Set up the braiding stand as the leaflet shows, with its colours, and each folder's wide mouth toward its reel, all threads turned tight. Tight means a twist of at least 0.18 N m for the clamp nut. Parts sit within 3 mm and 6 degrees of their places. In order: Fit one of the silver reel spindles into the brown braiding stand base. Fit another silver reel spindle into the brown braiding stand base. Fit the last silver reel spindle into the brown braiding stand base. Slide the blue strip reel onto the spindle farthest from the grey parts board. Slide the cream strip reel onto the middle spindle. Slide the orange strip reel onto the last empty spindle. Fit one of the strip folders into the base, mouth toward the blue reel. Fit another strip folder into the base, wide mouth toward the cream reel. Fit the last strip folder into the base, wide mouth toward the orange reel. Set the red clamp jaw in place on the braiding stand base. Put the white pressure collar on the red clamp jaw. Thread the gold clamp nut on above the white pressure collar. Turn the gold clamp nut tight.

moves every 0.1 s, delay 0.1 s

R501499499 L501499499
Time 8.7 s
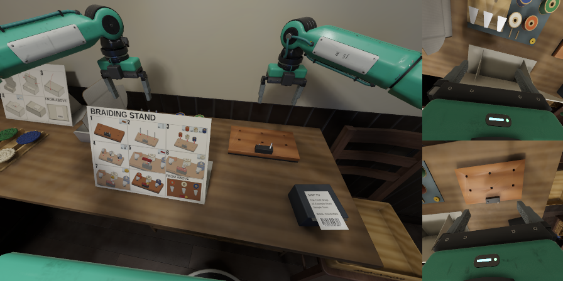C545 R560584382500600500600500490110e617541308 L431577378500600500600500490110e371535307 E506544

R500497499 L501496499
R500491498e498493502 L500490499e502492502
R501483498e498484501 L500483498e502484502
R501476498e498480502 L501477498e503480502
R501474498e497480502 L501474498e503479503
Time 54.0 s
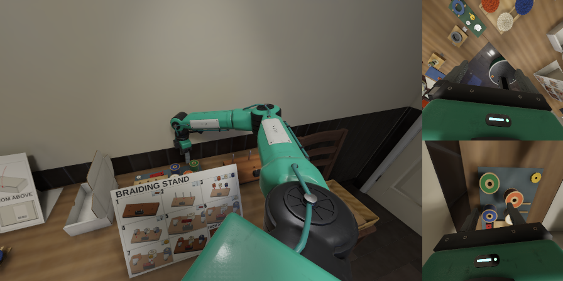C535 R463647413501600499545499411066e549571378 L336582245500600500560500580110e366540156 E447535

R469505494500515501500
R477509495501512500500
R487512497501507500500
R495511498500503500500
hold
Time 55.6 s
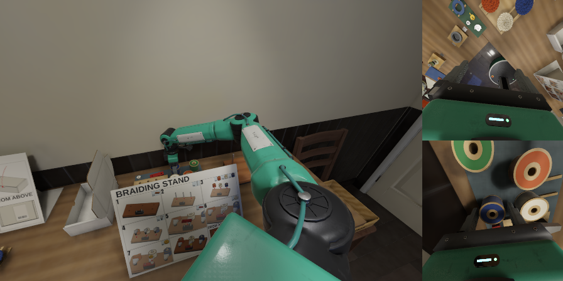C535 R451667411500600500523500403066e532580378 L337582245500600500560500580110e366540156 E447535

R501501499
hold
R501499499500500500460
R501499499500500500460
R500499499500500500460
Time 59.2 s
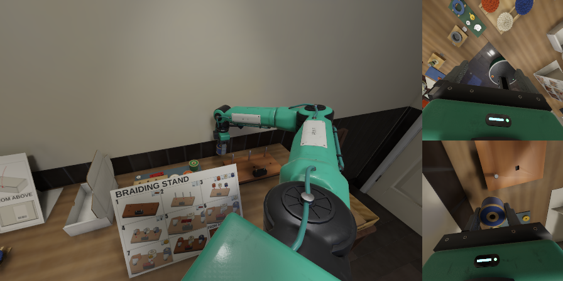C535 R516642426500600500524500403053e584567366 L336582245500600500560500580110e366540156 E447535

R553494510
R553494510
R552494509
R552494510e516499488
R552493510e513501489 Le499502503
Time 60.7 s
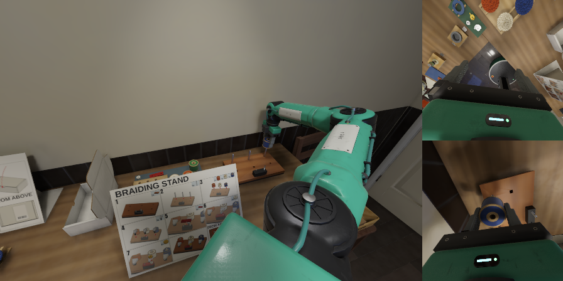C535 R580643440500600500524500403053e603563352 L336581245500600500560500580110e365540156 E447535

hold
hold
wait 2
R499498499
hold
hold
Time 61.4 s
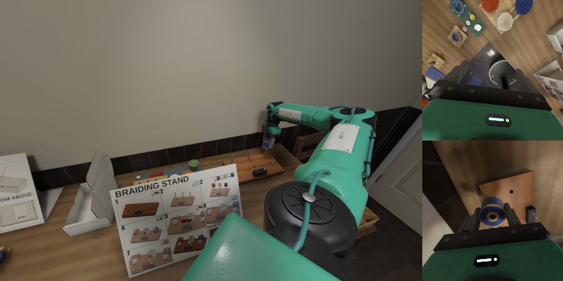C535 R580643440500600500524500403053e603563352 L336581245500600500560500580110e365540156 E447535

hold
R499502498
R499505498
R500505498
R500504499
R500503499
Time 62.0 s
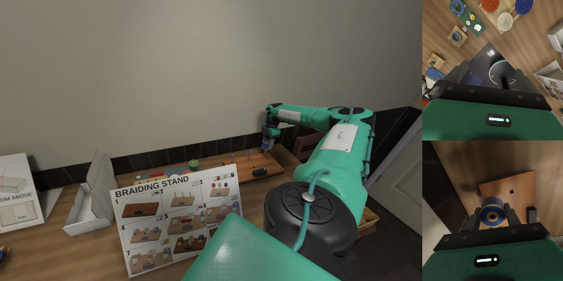C535 R580645440500600500524500403053e602563353 L336581245500600500560500580110e365540156 E447535

R500503499
R501508498
R501513498
R501515499
R500515499
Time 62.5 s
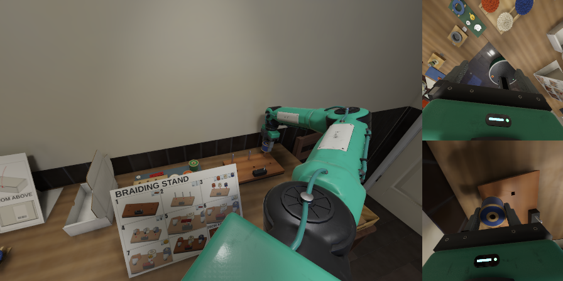C535 R580650440500600500524500403053e601563354 L336581245500600500560500580110e365540156 E447535

R500515498
R500515498
R500515498
R500514499
R500510499
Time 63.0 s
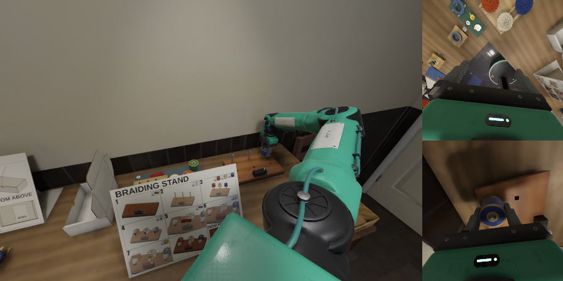C535 R580659440500600500524500403053e598564357 L336581245500600500560500580110e365540156 E447535

R500505499
hold
hold
hold
R501500498500501500510
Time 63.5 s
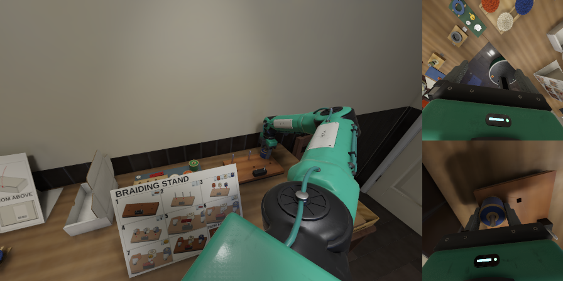C535 R580662440500600500523500403053e596565358 L336582245500600500560500580110e366540157 E447535

hold
R500500499
hold
R500496498
R500484498
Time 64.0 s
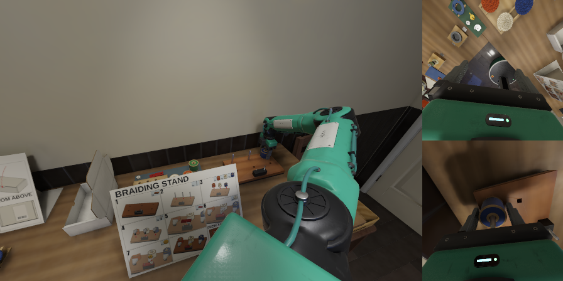C535 R580663440500600500523500403063e596565358 L336581245500600500560500580110e365540156 E447535

R498472498
R491465495
R480465491500499500503e512498490
R467476486e508501495
R457489483
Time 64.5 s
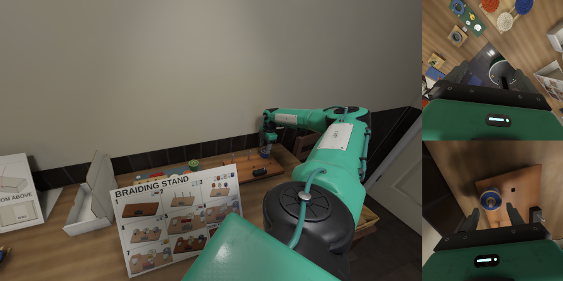C535 R575649438500600500523500403064e601563354 L336581245500600500560500580110e365540156 E447535

R452497481
R451500480
R452499480
R453499480
R452499480
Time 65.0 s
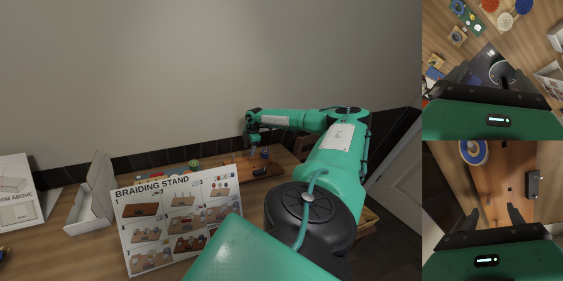C535 R550647428500600500523500403066e600563355 L336582245500600500560500580110e366540156 E447535

R452499481
R452499481
R453500481
R452499480
R452499480
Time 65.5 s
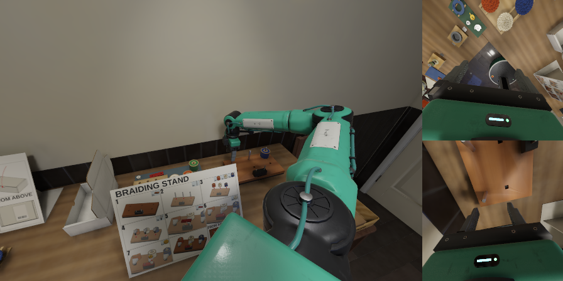C535 R523647418500600500523500403066e592565361 L336581245500600500560500580110e366540156 E447535

R453499481
R453499481e472503517
R452499481e468503517
R452499481e467503516
R453499480
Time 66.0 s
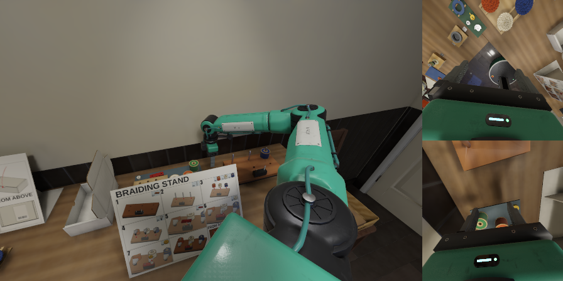C535 R497647408500600500523500403066e578568369 L336582245500600500560500580110e366540156 E447535

R453499480
R453500481
R455499482
R459499483
R463500484
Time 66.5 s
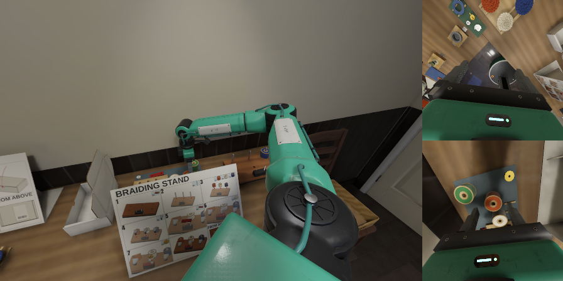C535 R471647398500600500523500403066e559570376 L336581245500600500560500580110e366540156 E447535

R468502487
R474505490e471501504
R484509493e481502502
R492511496
R498508498
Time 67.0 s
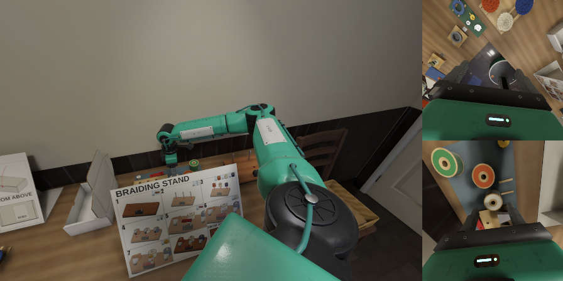C535 R455650392500600500523500403066e545572379 L337581245500600500560500580110e366540156 E447535

R501502499
hold
hold
hold
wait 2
R502499499
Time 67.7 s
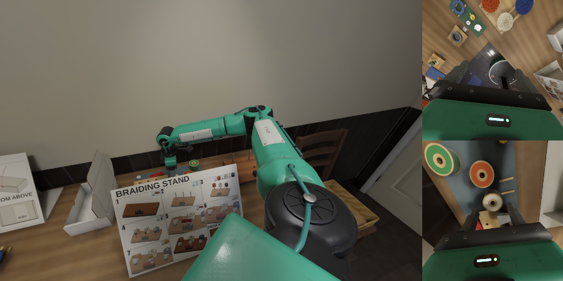C535 R454652391500600500523500403066e543573379 L336582245500600500560500580110e366540156 E447535

hold
hold
hold
R500511499
R500522499
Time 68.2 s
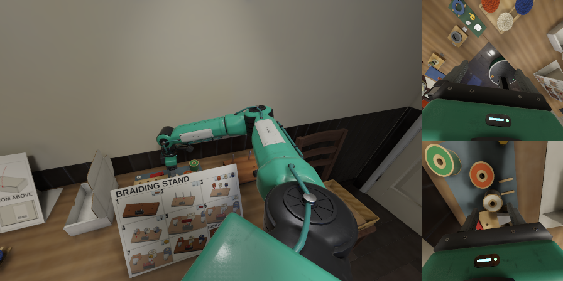C535 R454653391500600500523500403066e544573379 L336582245500600500560500580110e366540156 E447535

R500525499
R501523500
R501519499
R501514499
R501509499
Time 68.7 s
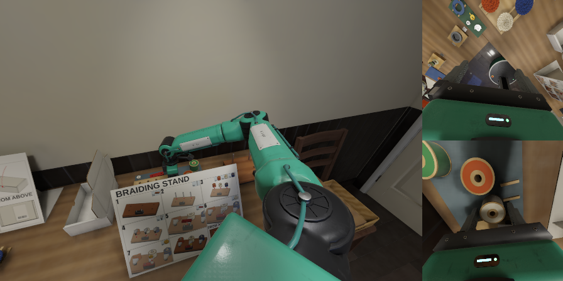C535 R454666391500600500523500403066e541578378 L337582245500600500560500580110e366540156 E447535

R500505499
hold
hold
R501499499501500500460
R501499499501500500460
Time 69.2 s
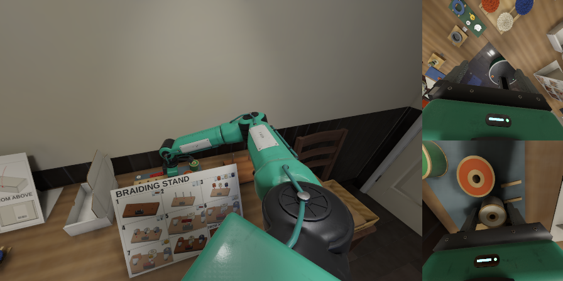C535 R454668391500600500523500403066e540579378 L336582245500600500560500580110e366540156 E447535

R501499499500500500460
R501499500500500500490
R501498500500500500490
R501493499500500500490
R501486499
R500480499
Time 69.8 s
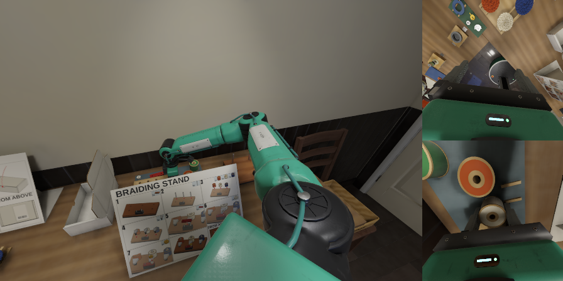C535 R454667391500600500523500403053e541579378 L336582245500600500560500580110e366540156 E447535

R500477499
R500484499
R501494499
hold
hold
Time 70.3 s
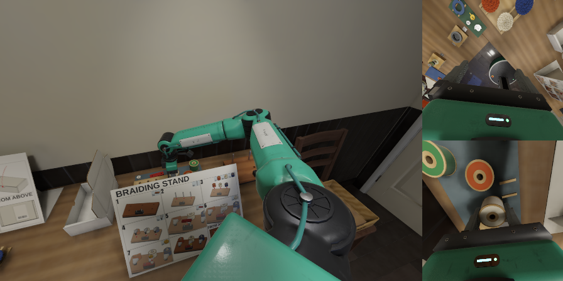C535 R454659391500600500523500403053e542576378 L336581245500600500560500580110e366540156 E447535

R506486501
R513474504
R527473509e525487498
R539479514e532488496
R546486517e538491493
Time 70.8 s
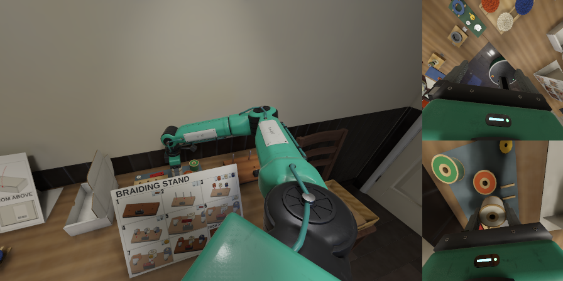C535 R460651394500600501523501403053e550572378 L337582245500600500560500580110e366540156 E447535

R549491518e537495491
R550492519e537496489
R550493519e536493488
R549492519
R549492518
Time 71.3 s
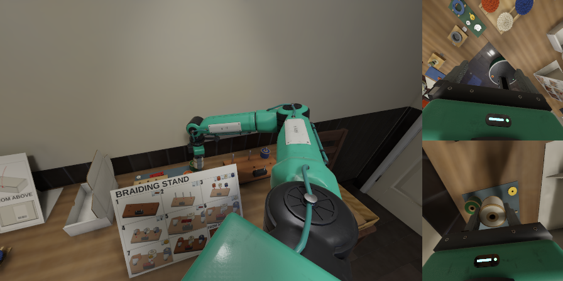C535 R487646404500600501523501403053e572568372 L336582245500600500560500580110e366540156 E447535

R550492518
R550492519
R550492519
R550493518
R549493518
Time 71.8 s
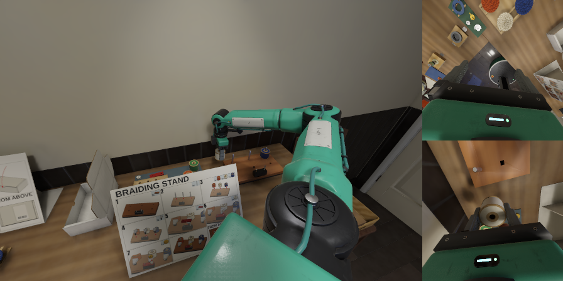C535 R514642415500600500523500403053e589565363 L336581245500600500560500580110e366540156 E447535

R549492518
R547492517
R545492517
R541494515
R537496513
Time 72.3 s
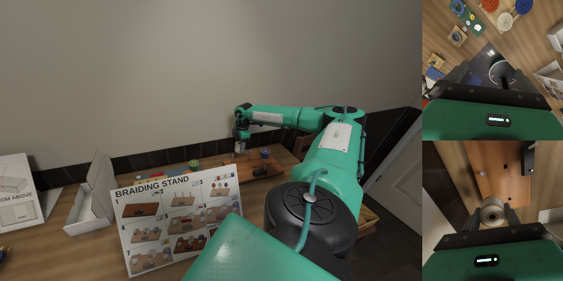C535 R540639426500600500524500403053e599564356 L336581245500600500560500580110e366540156 E447535

R530501510
R523506507e501502500
R513509504e499503502
R505510501e497502503
R500506499e497501503
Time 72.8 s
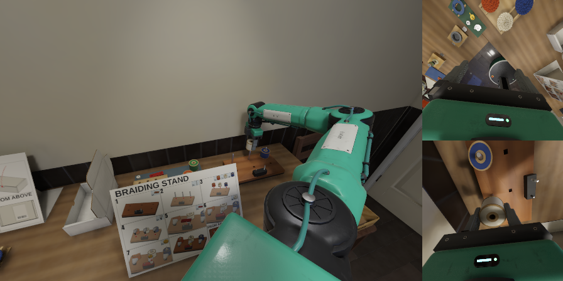C535 R555641432500600500523500403053e601563354 L336581245500600500560500580110e365540156 E447535

R500501498
hold
hold
hold
hold
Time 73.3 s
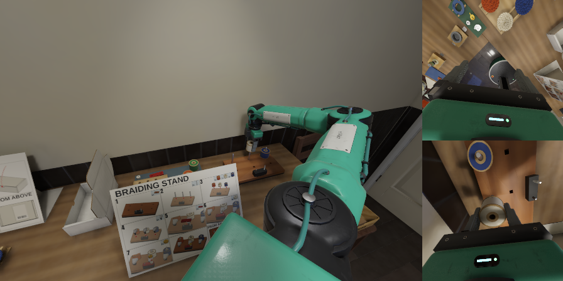C535 R555643432500600500523500403053e601563354 L336581245500600500560500580110e366540156 E447535

R499498499
hold
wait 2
R500502499
R500505499500501500500
R500504499
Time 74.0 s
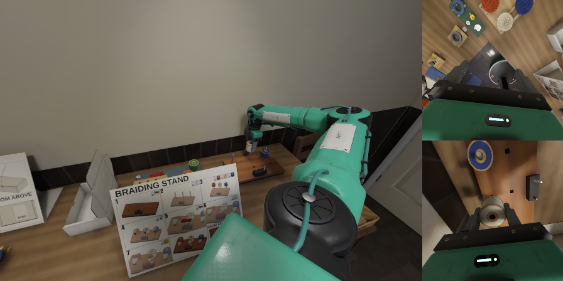C535 R555644432500600500523500403053e601563354 L336581245500600500560500580110e366540156 E447535

R500503498
R501503498
R501504498
R500509499
R500513499
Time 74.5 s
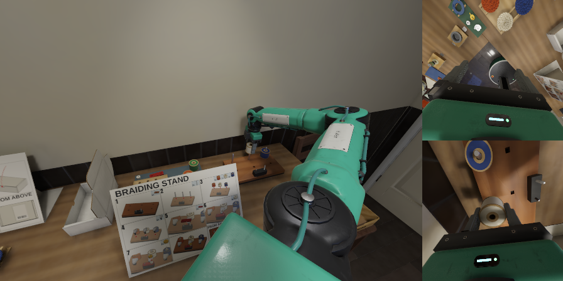C535 R555647432500600500523500403053e600563355 L336581245500600500560500580110e366540156 E447535

R500515499
R500515498
R501515498
R500515498
R500515499
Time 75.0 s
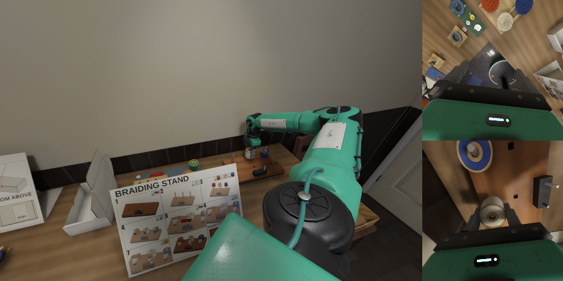C535 R555656432500600500523500403053e598564357 L336581245500600500560500580110e366540156 E447535

R500515499
R500510499
R500504499
R501500498
R501500498
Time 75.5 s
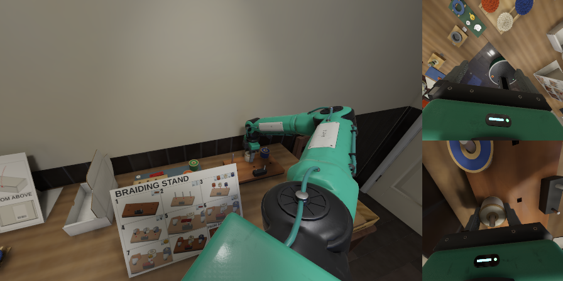C535 R555662432500600500523500403053e595565359 L336581245500600500560500580110e366540156 E447535

hold
hold
R500500498500500500510
hold
hold
hold
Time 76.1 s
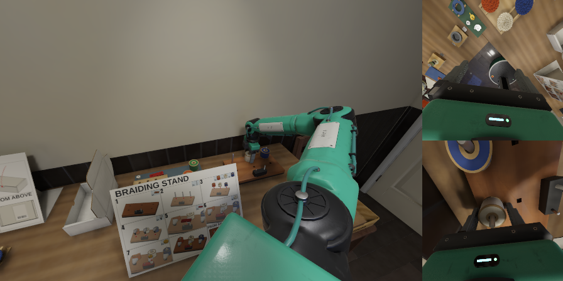C535 R555662432500600500523500403063e595565359 L336581245500600500560500580110e366540156 E447535

R500491499
R500478499
R495467496
R485463493500502500500
R472470488500504500503
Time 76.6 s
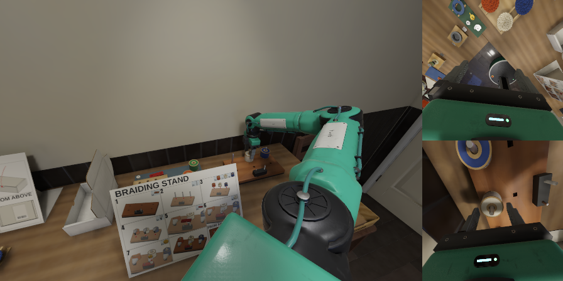C535 R553652431500600500522500402063e598564357 L336581245500600500560500580110e365540156 E447535

R460484483500504500500
R453494481500504500500
R451499480500504500500
R452500479500504500500
R452499479500504500500
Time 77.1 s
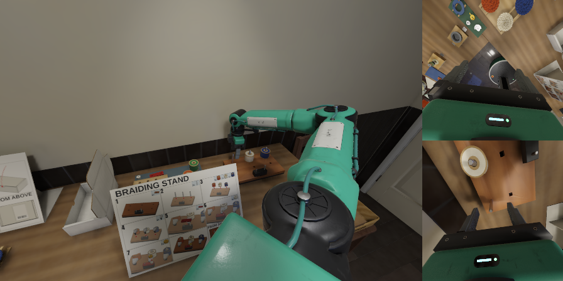C535 R530647422500600501514501401066e595564359 L336581245500600500560500580110e366540156 E447535

R452499479500504500500
R452499480500504500500e475503516
R451499480500504501500e472501517 Le500497502
R451500480500504501500
R453499480500504500500
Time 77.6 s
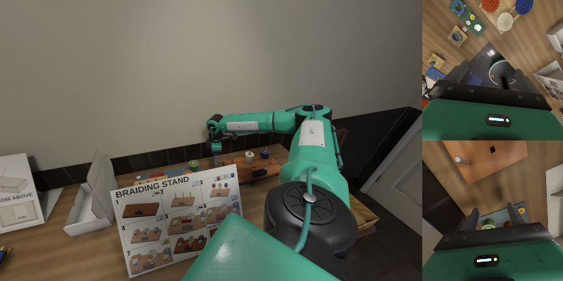C535 R503647411500600501506501400066e583566367 L336582245500600500560500580110e366539156 E447535

R453499479500504500500
R455499481500503501500
R460500483500503501500
R466502485500503500500
R471504487500503500500
